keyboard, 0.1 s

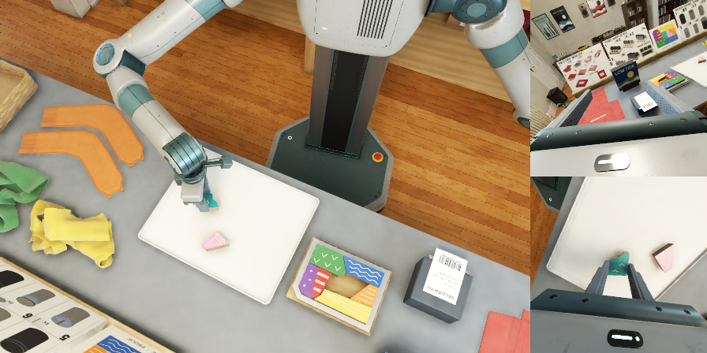R -210 1067 447, 0 100 0, -2 0 -100, 43. L 550 773 314, -57 33 -75, -74 19 65, 128. Base. Camera 1115, -4 90 43, 100 4 0

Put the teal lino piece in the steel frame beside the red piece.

R> r3 x7
